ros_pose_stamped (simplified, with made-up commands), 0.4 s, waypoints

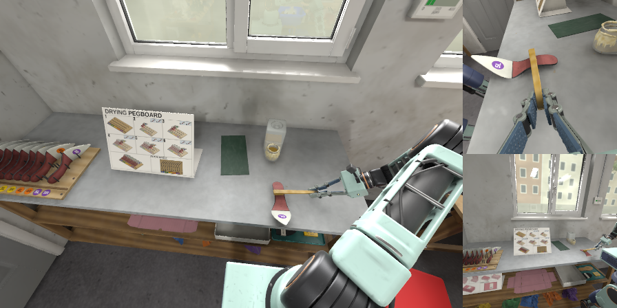R 440 -167 46, 0 79 -62, 99 6 9, 13. Base. Head 6 49. Camera -2 143 761, 66 7 -75, 10 -99 0
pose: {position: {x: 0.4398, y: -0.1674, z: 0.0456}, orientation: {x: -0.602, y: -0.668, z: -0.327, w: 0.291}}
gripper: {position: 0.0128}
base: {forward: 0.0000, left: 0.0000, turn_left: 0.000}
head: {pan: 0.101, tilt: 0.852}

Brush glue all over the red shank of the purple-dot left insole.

pose: {position: {x: 0.4404, y: -0.1787, z: 0.0434}, orientation: {x: -0.597, y: -0.666, z: -0.334, w: 0.298}}
gripper: {position: 0.0090}
base: {forward: 0.0000, left: -0.0004, turn_left: 0.000}
head: {pan: 0.098, tilt: 0.850}
